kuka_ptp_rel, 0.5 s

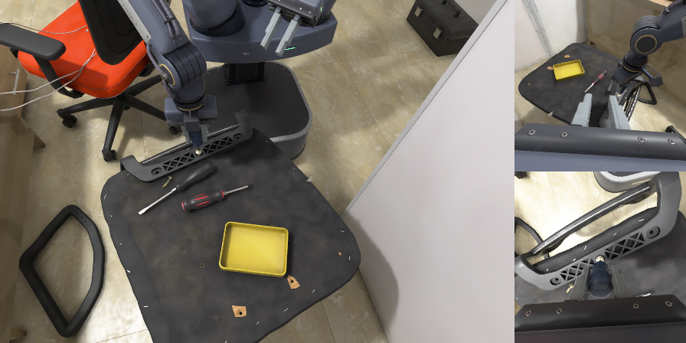R joints 31 39 28 106 -52 49 -142, 448 -272 632, 0 0 -100, 12 99 0, 30. L joints -23 19 19 129 49 -14 113, 399 -78 837, 56 -59 -57, -73 -69 0, 26. Torso joints 297. Camera 943 -277 1275, -48 17 -86, 25 97 6

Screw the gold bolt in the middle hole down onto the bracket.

R: PTP_REL {A1 -1.76, A2 -0.29, A3 -2.67, A4 0.17, A5 1.06, A6 -1.58, A7 10.26}
R: GRIP(0.0)
L: PTP_REL {A1 0.00, A2 0.03, A3 -0.06, A4 -0.08, A5 0.04, A6 0.08, A7 -0.06}
